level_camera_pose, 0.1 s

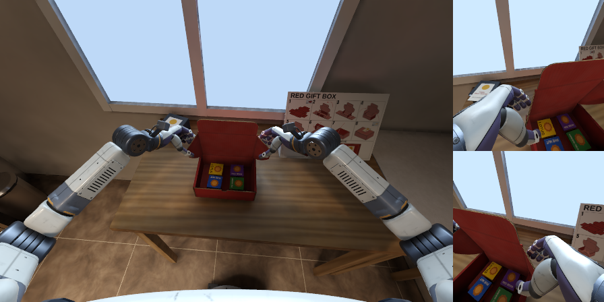R 125 516 447, -61 79 1, 0 -2 100, 53, tips 15 11 124, 20 77 125, 4 81 125, -12 82 122, -27 84 109. L -126 515 454, 62 79 0, -4 3 -100, 53, tips 15 -12 125, 20 -78 125, 4 -81 125, -12 -82 122, -27 -85 109. Base. Head 0 50. Camera 708, 0 77 64, 100 0 0
R531629362439579501500498600053t500500500i500500500m500500500r500500500l500500500 L469629363562579500496503400053t500500500i500500500m500500500r500500500l500500500 B500500500 E500500

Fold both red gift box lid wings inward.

R537628365438579501476480595052i501497500m500501500 L463628367561579499472520406051i502504500
